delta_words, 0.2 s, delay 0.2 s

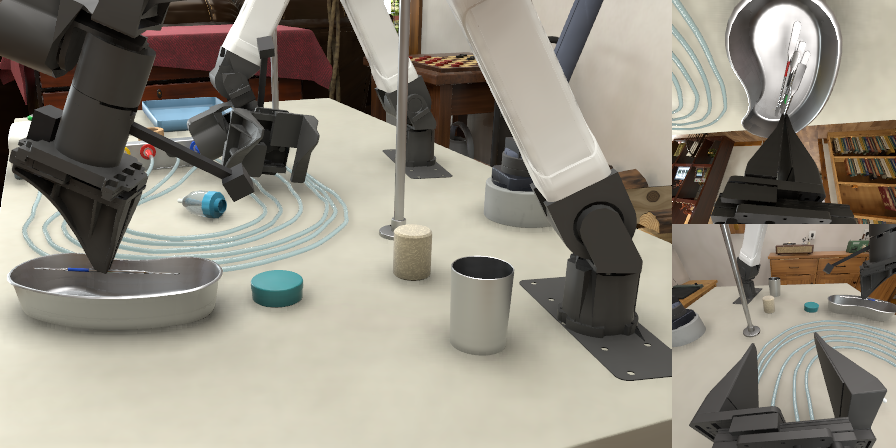R -64 202 950, 34 16 -93, -91 -18 -37, 75. L -212 247 613, -39 92 2, -8 -2 -100, 2. Camera 303, 0 33 94, 100 0 0

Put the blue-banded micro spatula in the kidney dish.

R right 0 tipaway 0 L right 7 down 35 tipright 1 open 16
